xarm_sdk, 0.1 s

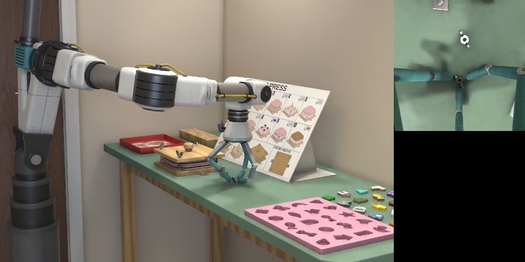R 500 -436 -15, 0 0 -100, 91 -41 0, 30, tips 0 -21 168, 19 10 167, -19 10 168. Base. Camera -489 -1997 518, 47 86 -19, 88 -48 0
arm.set_servo_cartesian([500.0, -436.4, -15.2, -179.8, 0.2, 65.7])
arm.set_gripper_position(146)
arm.move_thumb(0.0, -21.4, 167.7)
arm.move_index(18.6, 10.5, 167.2)
arm.move_middle(-18.7, 10.5, 167.5)
base.move(0.0, 0.0, 0.0)

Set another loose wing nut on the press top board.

arm.set_servo_cartesian([499.9, -436.7, -21.8, -179.9, 0.1, 65.7])
arm.set_gripper_position(145)
arm.move_thumb(0.0, -21.5, 167.7)
arm.move_index(18.6, 10.4, 167.1)
arm.move_middle(-18.1, 10.2, 167.4)
base.move(0.0, 0.1, 0.0)
